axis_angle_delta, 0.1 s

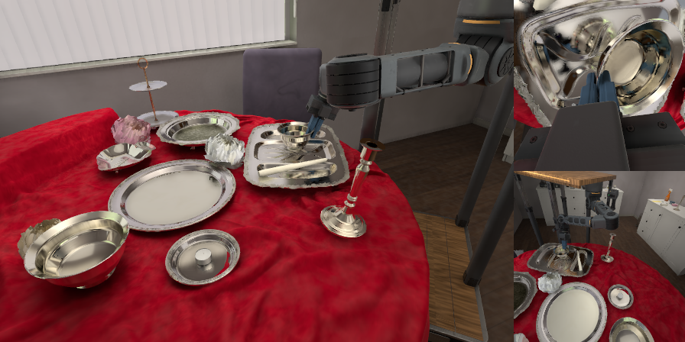R 309 -425 101, 16 -33 -93, 39 -84 37, 7. Camera 1264 -168 535, -77 -38 -51, -42 91 -5

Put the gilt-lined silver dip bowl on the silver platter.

position: 0.0 0.0 -1.0; rotation: -0.55 -0.15 -0.82 0.2; gripper: 0.0
